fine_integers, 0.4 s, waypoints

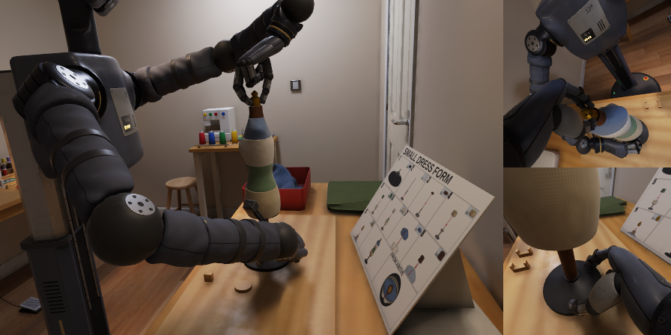R 458 -96 834, -36 54 -76, 76 64 9, 70, tips 21 4 124, 24 88 126, 8 90 124, -10 41 65, -21 40 58. L 443 -71 1226, 0 0 -100, 99 15 0, 17, tips 14 -32 124, 24 -63 125, 7 -64 126, -10 -43 56, -22 -42 51. Base. Camera 394 -878 1270, 3 97 -25, 100 -5 -8
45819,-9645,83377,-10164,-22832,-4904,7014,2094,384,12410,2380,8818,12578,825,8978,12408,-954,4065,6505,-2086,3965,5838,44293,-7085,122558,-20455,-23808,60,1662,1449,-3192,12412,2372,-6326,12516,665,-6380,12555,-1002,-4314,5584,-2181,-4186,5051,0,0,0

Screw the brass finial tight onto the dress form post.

45533,-9632,82466,-10171,-22837,-4767,6822,1550,622,12437,2375,8794,12576,607,8833,12567,-957,4066,6521,-2098,3968,5797,44437,-7146,122492,-20934,-23381,56,1937,1434,-3035,12423,2400,-6533,12499,668,-6593,12535,-1015,-4340,5573,-2143,-4187,5044,-12,3,-1
